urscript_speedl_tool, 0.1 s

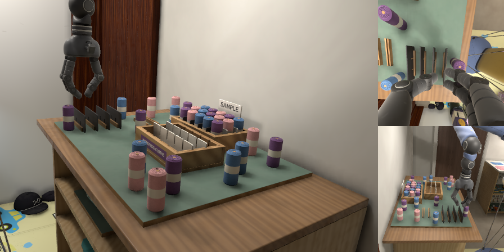R -332 207 1028, 0 100 -2, -82 -1 -57, 13, tips 0 -19 177, 15 17 178, -15 18 178. Base. Camera 339, 2 28 96, 100 -8 0

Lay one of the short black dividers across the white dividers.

speedl(in_tool([-0.137, 0.056, 0.034, 0.00, 0.00, 0.00]), a=5)
rq_move(232)
set_thumb([0.000, 0.000, 0.000])
set_index([0.000, 0.000, 0.000])
set_middle([0.000, 0.000, 0.000])
set_base([0.000, 0.000, 0.00])
